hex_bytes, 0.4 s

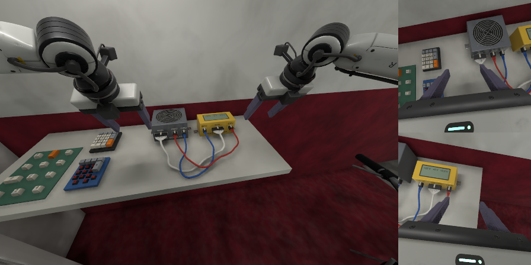R 226 246 440, -9 87 48, 98 0 19, 90. L -217 245 360, -8 87 49, 99 0 16, 90. Base. Head -6 37. Camera 386, 0 60 80, 100 0 0

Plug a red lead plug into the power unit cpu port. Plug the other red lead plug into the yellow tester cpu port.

done
